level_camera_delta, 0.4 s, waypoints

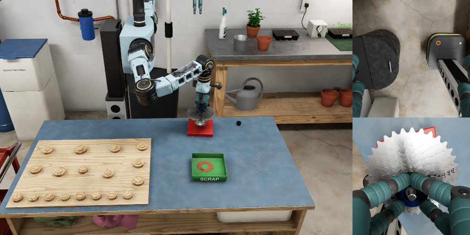R 133 871 1372, 0 100 0, -31 0 -95, 0, tips 19 -7 128, 19 5 128, -19 18 130, -19 -16 130. L 138 633 2153, 0 100 0, -1 0 -100, 112, tips 19 66 131, 19 -66 131, -19 -66 131, -19 66 131. Base. Camera 1031, 0 57 82, 100 0 0

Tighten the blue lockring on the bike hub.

R496504502500542500501t500501499i500496497m500485494r500513495 L499499500500500500500 B500500500
